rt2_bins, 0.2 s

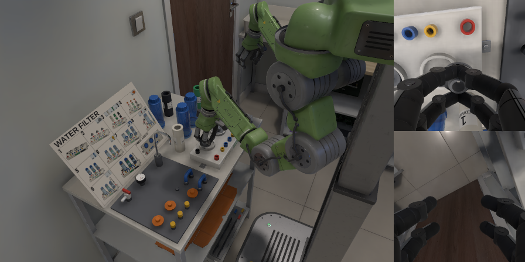R 435 -426 209, 18 -10 -98, 50 86 0, 52, tips 18 -34 147, 18 34 147, -18 34 147, -18 -34 147. L 421 41 99, 14 -1 -99, 14 99 1, 0, tips 19 1 145, 18 -6 145, -18 -6 146, -18 4 146. Base. Camera -12 793 912, 40 -64 -66, -87 -49 -5

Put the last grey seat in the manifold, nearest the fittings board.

0 128 128 128 128 128 128 149 128 128 128 128 128 128 128 128 128 128 128 128 133 112 123 129 127 145 255 128 128 128 128 128 128 128 128 128 128 128 128 128 128 128
